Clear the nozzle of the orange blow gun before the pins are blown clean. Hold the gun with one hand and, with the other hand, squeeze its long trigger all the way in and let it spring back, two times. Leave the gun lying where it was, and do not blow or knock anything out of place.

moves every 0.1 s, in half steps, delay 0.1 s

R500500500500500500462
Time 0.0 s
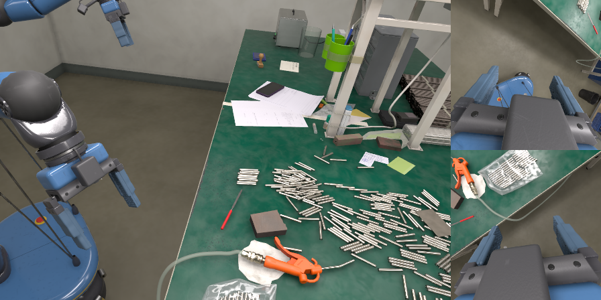C537 R458605333543587474446502416093e370570395 L424588507538589475513469406094e331564496

R520498507498498498500
R549496517496494494500
R575494524497490488500
R592492531495486486500
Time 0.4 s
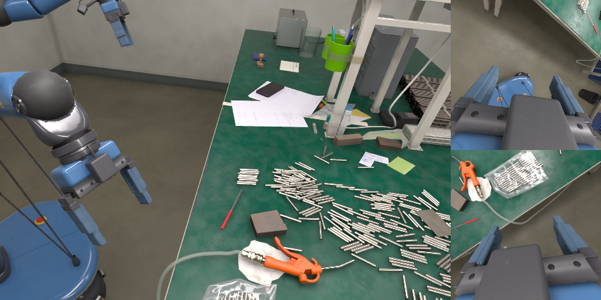C537 R468604336548584474449503414093e373570393 L423588507538589475513469406094e331564496

R600490533493484484500
R602490536493484484500
R602490536493486484500
R602490536491486481500
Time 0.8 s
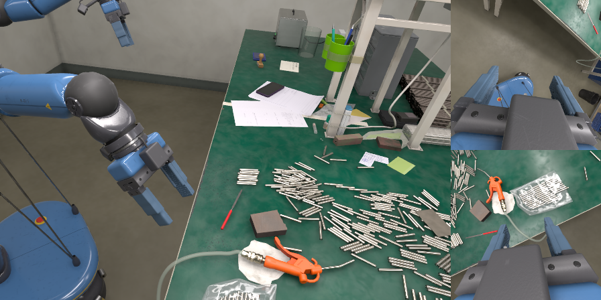C537 R490602344560576476460503408055e383568391 L424588507538589475513469406094e331564496

R602490536491486481500
R598490533491486483500
R588490531493488486500
R575492526495490488500
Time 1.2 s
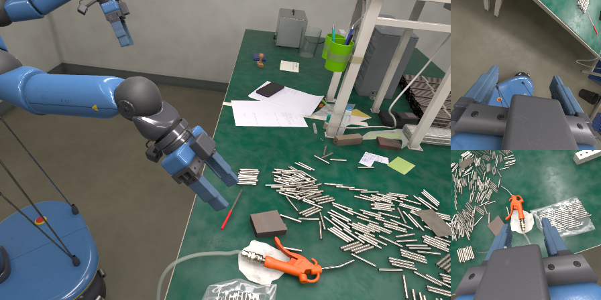C537 R512600351571567478469501405055e394564389 L424588507538589475513469406094e331564496

R549494517496494492500
hold
hold
R498498500
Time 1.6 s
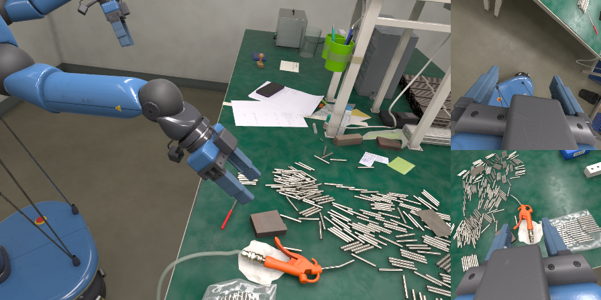C537 R519600354574564479472500404055e398563389 L424589507538589475513469406094e331564496

hold
R500500500
R500508498e498508500 L500506500e500508500
R500518498e500520500 L500518500e500518500
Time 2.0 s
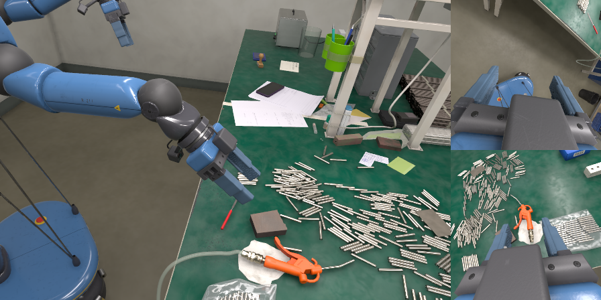C537 R519600354574564479472500404055e398563389 L424589507538589475513469406094e331565496

R500528500e500532500 L500530500e500530500
R500538500e500538500 L500540500e500538500
R498548500e498542500 L500548500e498542500
R500550500e498542500 L500550500e496542500
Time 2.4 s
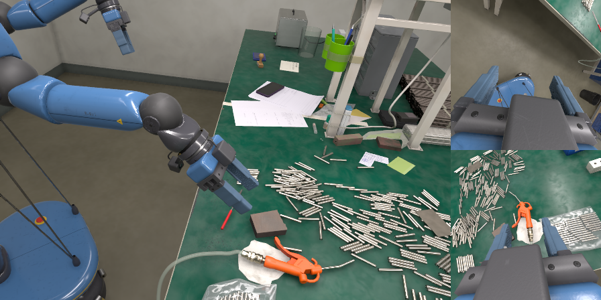C537 R519609353574564479472500404055e398571389 L424598507538589475513469406094e330573496

R500544500e500540500 L500542500e498542500
R500538500e500540500 L498538500e500540500
R498538500e498540500 L498538500e500540500
R498540500e498540500 L500540500e500540500
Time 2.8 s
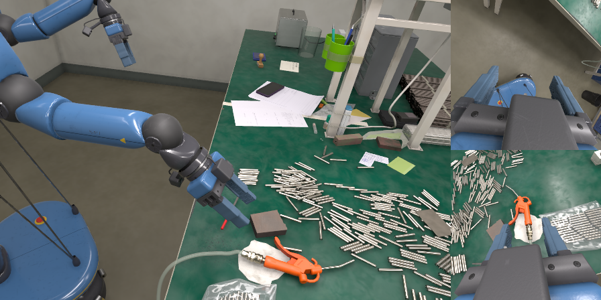C537 R519619354574564479472500404055e398581389 L423608507538589475513469406094e330582496

R500540500e500540500 L500540500e500540500
R500540500e500540500 L500540500e500540500
R500538500e500540500 L500538500e500540500
R500538500e500540500 L500538500e500540500
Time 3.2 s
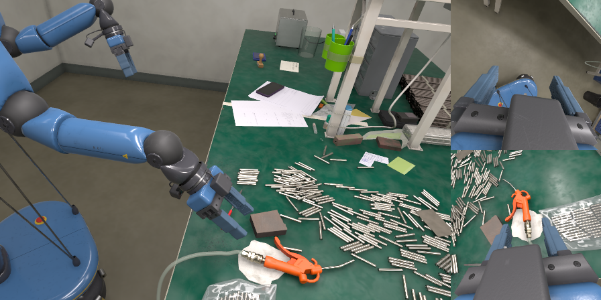C537 R519628354574564479472500404055e398590389 L424617507538589475513469406094e330591496

R500538500e500540500 L500538500e500540500
R500538500e500540500 L500538500e500540500
R500540500e500540500 L498540500e500540500
R500538500e500540500 L498538500e500540500
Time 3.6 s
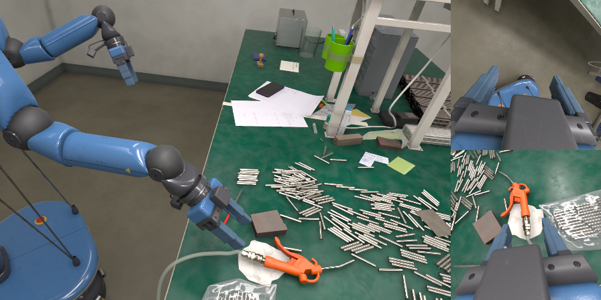C537 R519637354574564479472500404055e398598389 L424626507538589475513469406094e330600496

R500532500e500540500 L500532500e502540500
R500522500e500536500 L500522500e504534502
hold
L500500500
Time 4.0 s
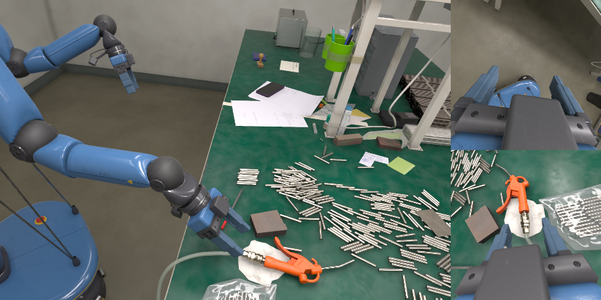C537 R519642354574564479472500404055e398606389 L424631507538589475513469406094e331607496

hold
R498502500
hold
R500502500
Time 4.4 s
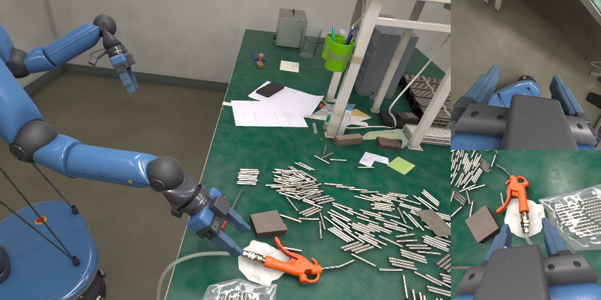C537 R519642354574564479472500404055e398605389 L423631507538589475513469406094e331606496

R514510497
R532520494498500500500
R547530490
R555536489
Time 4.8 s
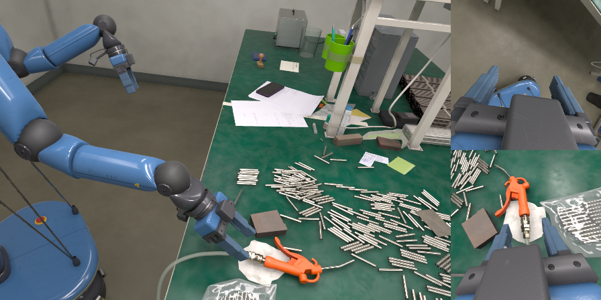C537 R525646352574563478472500404055e405602387 L423631507538589475513469406094e331606496

R551536489500498500500
R543534490
R532526492
R524518493
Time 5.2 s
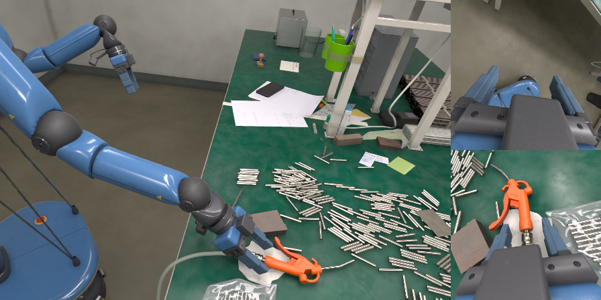C537 R535654350574563479473500404055e418593384 L424631506538589475513469406094e331606496

R512510497
R504504498
hold
R500498500500500500460
